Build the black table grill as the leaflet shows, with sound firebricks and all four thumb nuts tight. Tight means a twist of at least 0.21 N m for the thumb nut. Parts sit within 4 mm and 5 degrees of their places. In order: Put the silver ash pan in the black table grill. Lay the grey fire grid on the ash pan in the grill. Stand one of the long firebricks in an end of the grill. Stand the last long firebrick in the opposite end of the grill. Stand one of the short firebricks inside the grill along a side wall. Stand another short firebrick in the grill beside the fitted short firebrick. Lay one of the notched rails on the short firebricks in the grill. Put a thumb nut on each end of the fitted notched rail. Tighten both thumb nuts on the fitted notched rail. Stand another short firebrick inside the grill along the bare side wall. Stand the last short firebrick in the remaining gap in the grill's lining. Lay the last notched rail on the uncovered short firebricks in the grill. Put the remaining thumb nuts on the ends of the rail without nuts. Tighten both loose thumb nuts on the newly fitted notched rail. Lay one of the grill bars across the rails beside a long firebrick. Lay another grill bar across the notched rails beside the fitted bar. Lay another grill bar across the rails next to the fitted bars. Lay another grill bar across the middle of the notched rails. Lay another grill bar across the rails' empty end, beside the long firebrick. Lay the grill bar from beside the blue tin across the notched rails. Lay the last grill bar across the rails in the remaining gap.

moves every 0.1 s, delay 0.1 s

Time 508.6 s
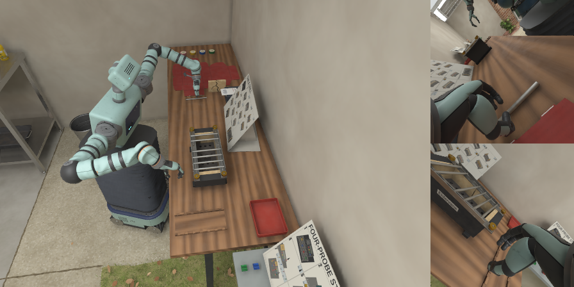C546 R455745435500600500600500507033t513517605i520562605m505562606e362710413 L468786645500600500482500598010t514477590i514444592m506464562e401713671

hold
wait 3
L499498499
hold
hold
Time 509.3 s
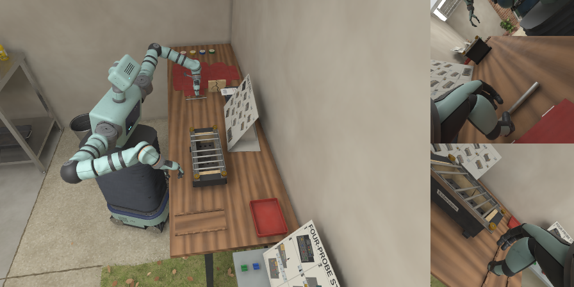C546 R456745435500600500600500507033t513517605i520562605m505562606e362710413 L468786644500600500482500598010t514477590i514444592m506464562e401713671

hold
L499506497500501500500
L499513495
L499515497500501500500
L498515499
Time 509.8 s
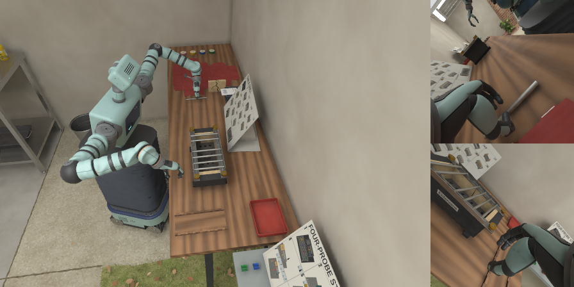C546 R455745435500600500600500507033t513517605i520562605m505562606e362710413 L468789643500600500483500599010t514477590i514444592m506464562e403713671

L499508499
L499501500
hold
Lt500498501i500502501
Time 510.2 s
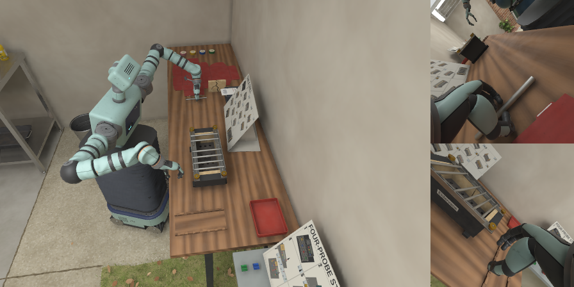C546 R455745435500600500600500507033t513517605i520562605m505562606e362710413 L468793643500600500484500599010t514477590i515445591m506464562e404714671

Lt500496501i500504501
hold
Lt500496500i500504501
Li501504501
Li501504501
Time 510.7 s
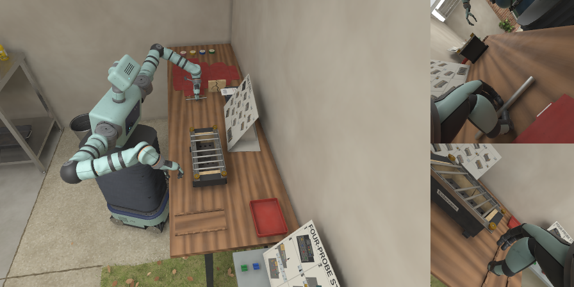C546 R455745435500600500600500507033t513517605i520562605m505562606e362710413 L468793643500600500484500599005t514473590i515449591m506464562e404714671

Lt500498500i500504501
Lt501502500i500500501
Lt501500499i500501499
Lt501497498i500503498m500500498
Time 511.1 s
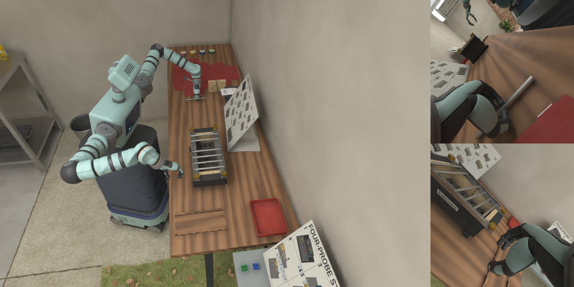C546 R455745435500600500600500507033t513517605i520562605m505562606e362710413 L468793643500600500484500599002t514472590i516452591m506464562e404714671

Lt501495498i501504498m500500497
hold
Lt501495499i501505499m500500497
Lt500495499m500500497
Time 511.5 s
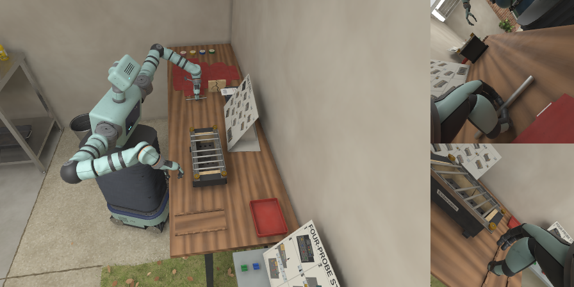C546 R456745435500600500600500507033t513517605i520562605m505562606e362710413 L468793643500600500484500599000t515471589i516453590m506464559e404714671

hold
L499498500t500495498m500500497
L500487496i500505498
L501474489
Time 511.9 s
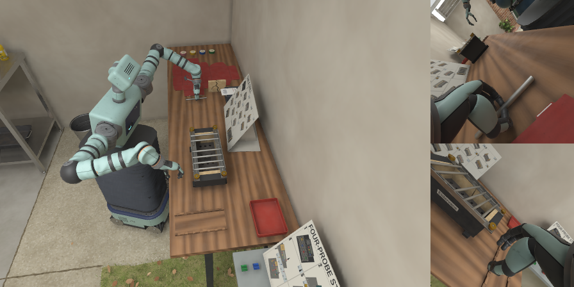C546 R455745435500600500600500507033t513517605i520562605m505562606e362710413 L468793643500600500484500599000t515471590i516453591m506464556e404714671

L502466476501500499500t501494497i501506497m500499498
L504465463
L506469456501500500500
L507473453501500500500
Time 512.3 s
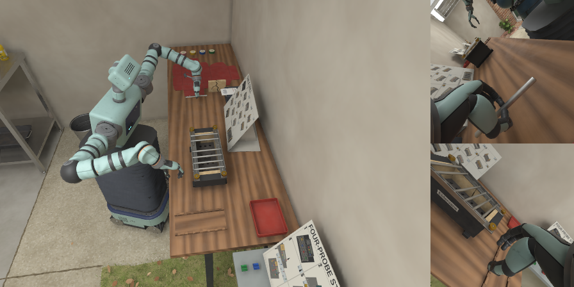C546 R455745435500600500600500507033t513517605i520562605m505562606e362710413 L470781633501600501484499599000t514471590i516453591m506463554e402713671

L507477451501501499500
L507480451501501499500
L507481450501500499500
L506482449
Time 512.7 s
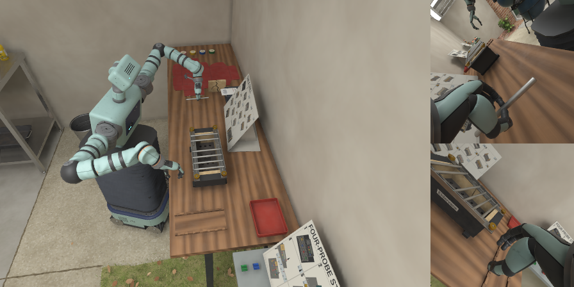C546 R456745435500600500600500507033t513517605i520562605m505562606e362710413 L474771612501600504484496599000t514471590i516453591m506463553e410712669

L506483449501500499500e535492483
L507484449
L507485449501501499500
L507486449501501499500
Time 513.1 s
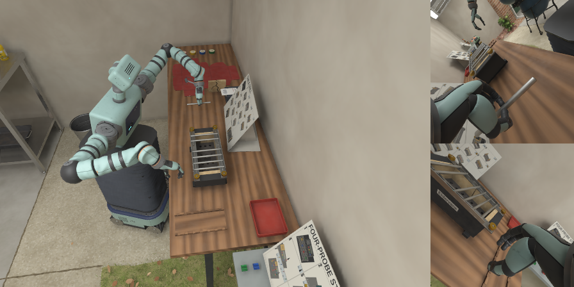C546 R456745435500600500600500507033t513517605i520562605m505562606e362710413 L477764589502600506484494599000t514471590i516453591m506463553e425709662

L507487448501500499500
L507488448501500499500
L507488448
L508489448500500498500e528487457
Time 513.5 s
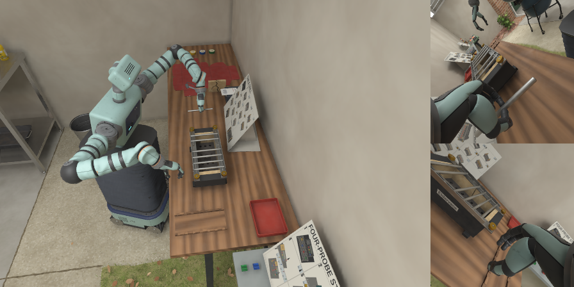C546 R456745435500600500600500507033t513517605i520562605m505562606e362710413 L481759566502600509485491598000t514471590i516453591m506463553e442704648

L508490449501500498500
L507490448501500498500
L508492448501500498500
L508493448
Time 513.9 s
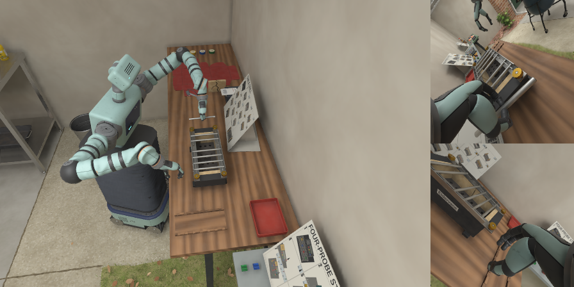C546 R455745435500600500600500507033t513517605i520562605m505562606e362710413 L484755542504599511485489598000t514471590i516453591m506463553e453699628

L508494448501500499500e513499446
L508496449t500495499m500500499e508498444
L508498448501500498500e506505444
L508501450e504511446
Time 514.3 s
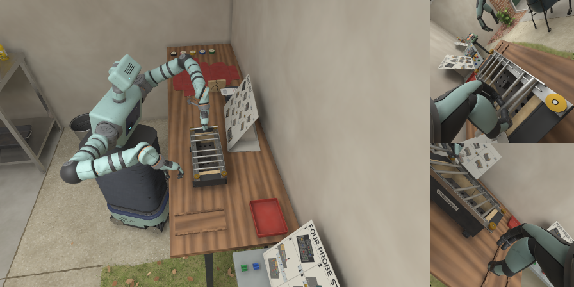C546 R456745435500600500600500507033t513517605i520562605m505562606e362710413 L488753519504599514485487598000t514471590i516453591m506463553e459697604

L506506460e502513455
L505510473500500498500e500512468
L503507487
L501501498
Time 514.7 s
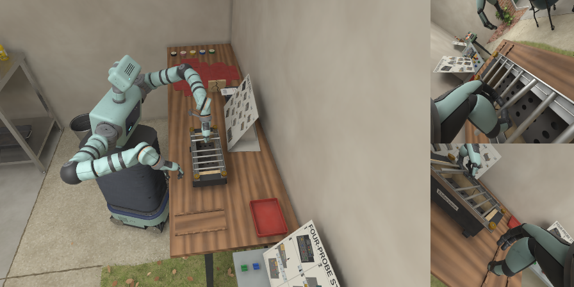C546 R455745434500600500600500507033t513517605i520562605m505562606e362710413 L491756500505599515485486598000t514471591i516453591m506463553e459702585

hold
hold
hold
hold
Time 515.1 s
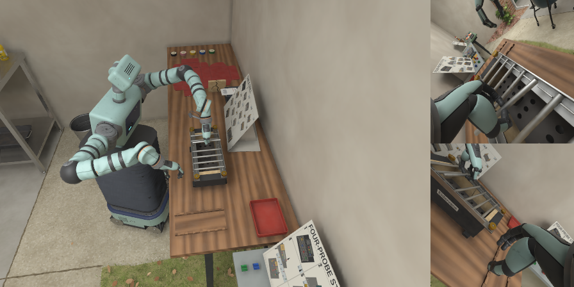C546 R455745435500600500600500507033t513517605i520562605m505562606e362710413 L491756499506599515485486598000t514471591i516453591m506463552e459702584

L500499502
hold
hold
hold
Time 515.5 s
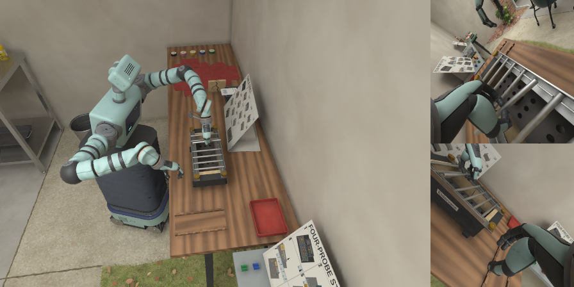C546 R455745434500600500600500507033t513517605i520562605m505562606e362710413 L492756499506599515485486598000t514471591i516453591m506463552e459702584

hold
L499502501499495500500
L498506501499490499500
L498507501
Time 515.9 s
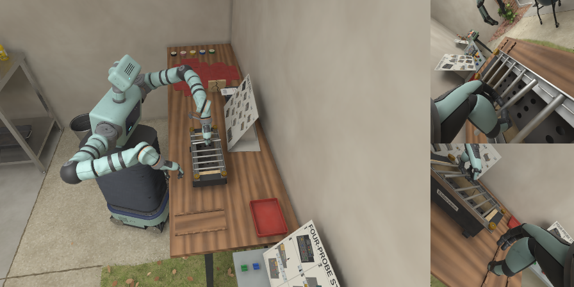C546 R456745435500600500600500507033t513517605i520562605m505562606e362710413 L492758499506599515480487597000t514471591i516453591m506463552e459702584

L498507501500498499500
L496505501t501494497
L494502501
L495501501499500503500
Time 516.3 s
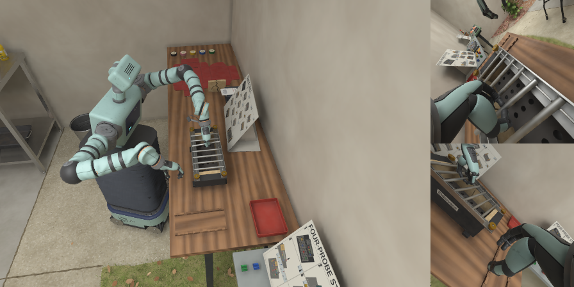C546 R456745435500600500600500507033t513517605i520562605m505562606e362710413 L491761499506599515476487596000t514471590i516453591m506463552e459701584

L498503501499500505500
L500505501499500506500
L500504501499500505500
L500503502500500503500
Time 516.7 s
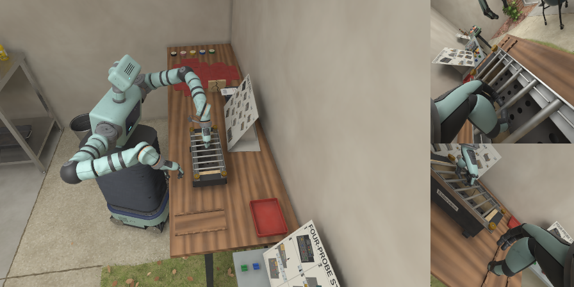C546 R455745435500600500600500507033t513517605i520562605m505562606e362710413 L490763499499599514477486596000t514471590i516454591m506463552e460704584

hold
L499499501
hold
Lt501496499i501504498
Lt500499499i500502499
Lt500501500i500499500
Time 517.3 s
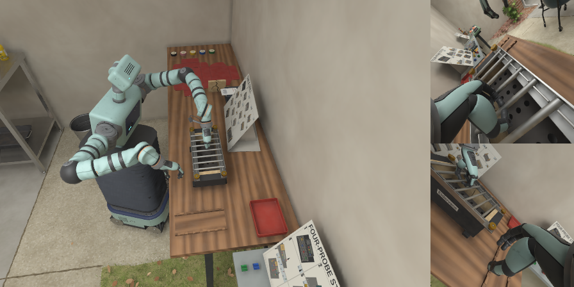C546 R455745435500600500600500507033t513517605i520562605m505562606e362710413 L490764499497599514477486596000t514471590i516454591m506463552e461706583

Lt500501500
Lt500502500i500498500
Lt500502500i500497500
Lt500504500i499495500
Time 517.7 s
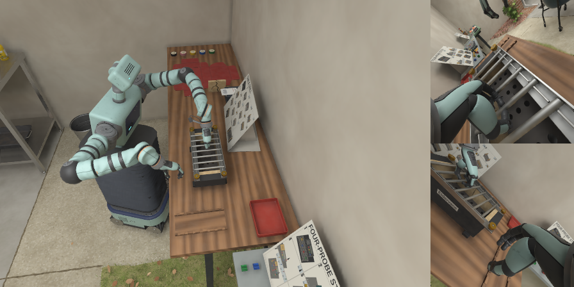C546 R455745435500600500600500507033t513517605i520562605m505562606e362710413 L490764499497599514477486596003t514473590i516452591m506463552e461706583

hold
Lt500501500i499495500
Lt500499500i499495501
L499498500
